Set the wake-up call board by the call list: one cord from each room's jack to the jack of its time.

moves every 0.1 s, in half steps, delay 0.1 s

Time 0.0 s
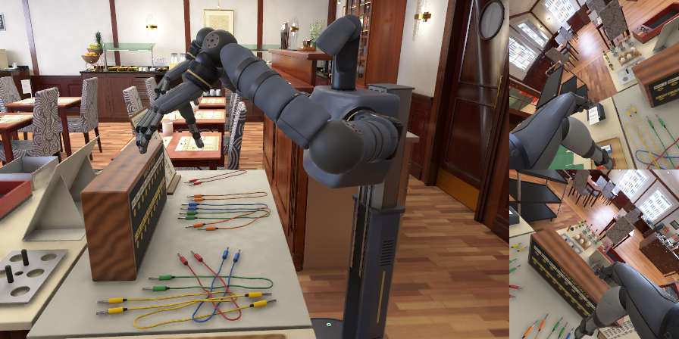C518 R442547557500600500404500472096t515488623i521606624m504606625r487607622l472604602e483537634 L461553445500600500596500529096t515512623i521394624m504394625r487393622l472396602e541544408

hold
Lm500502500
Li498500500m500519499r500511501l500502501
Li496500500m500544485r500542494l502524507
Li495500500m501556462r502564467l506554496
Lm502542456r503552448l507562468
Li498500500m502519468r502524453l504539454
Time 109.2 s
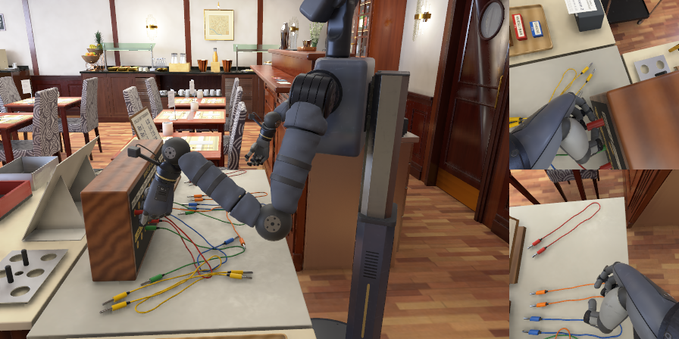C518 R495626646440565454518567572011t517528606i517566608m507543574r490540566l479539559e582539679 L426616493446564555495433574006t517468607i518440609m507455563r489457556l478458551e517609467

Lt501501499i500497499m500500506r500502507l500501504
Lm500500506
Li500501500m500501505r500500503l501502503
Lr500500502l501502503
L501498499r500500502l501501503
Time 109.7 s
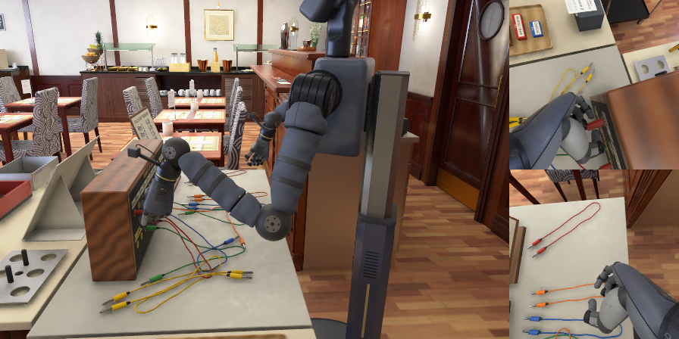C518 R495626646440565454518567572011t517528606i517566608m507543574r490540566l479539559e582539679 L426616493446564554495433574012t517472606i517434608m507456572r490460563l478460556e517609467

L516490493500502500500
L531480486499506499500m500500501r500500502
L546470481496512499500
L554464481494520500500l500500501
L547470479493528498500e519486454
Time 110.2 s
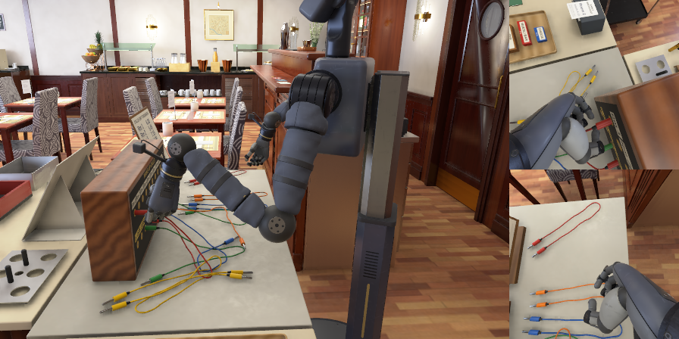C518 R495626646440565454518567572011t517528606i517566608m507543574r490540566l479539559e582539679 L432612490449565556498434575011t517472606i517435608m507457574r490460566l479461559e520609464

L529484478492532497500e512474435
L512496478490534498500e507464429
L500506480490536498500e504468443
L492512480490534498500e502476459
L488516479490534501500
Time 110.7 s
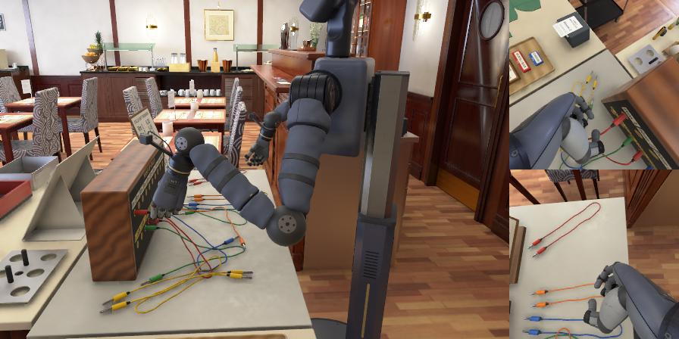C518 R495626646440565454518567572011t517528606i517566608m507543574r490540566l479539559e582539679 L440609485468571563521441578011t517472606i517435608m507457574r490460566l478461560e524602448

L486516480490534501500
L483518480490534501500
L480520480489534503500
L482520481490534504500
L482520481490534504500
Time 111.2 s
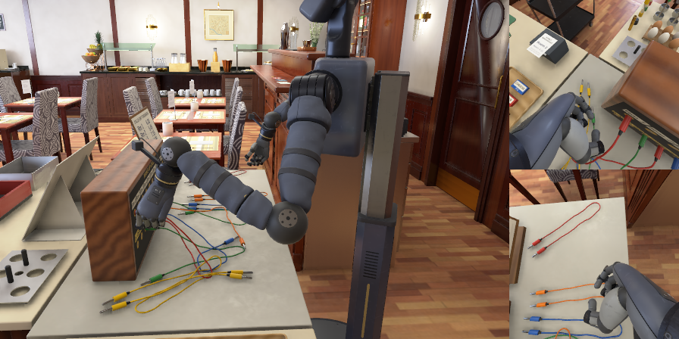C518 R495626646440565454518567572011t517528606i517566608m507543574r490540566l479539559e582539679 L436614479489577562546449572011t517472606i517435608m507457574r490460566l478461560e523596440

L482520481490534504500
L482518481491534506500
L480518480491534506500
L482520481491534506500
L482520481491534508500
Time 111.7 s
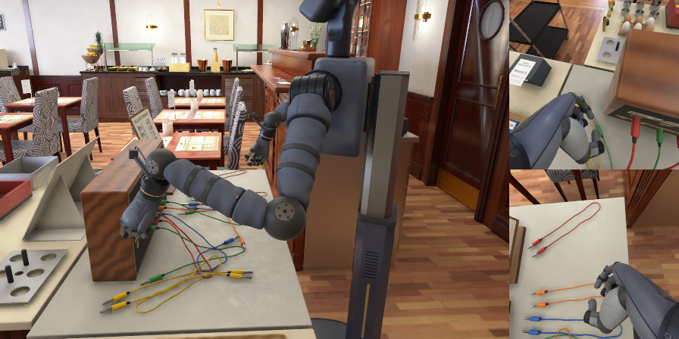C518 R495626646440565454518567572011t517528606i517566608m507543574r490540566l479539559e582539679 L432619474504582557568456558011t517472606i517435608m507457574r490460566l478461560e521591435

L482520481491534508500
L482520481493534507500
L482518481494534508500
L482520481493534510500
L482520481493534510500
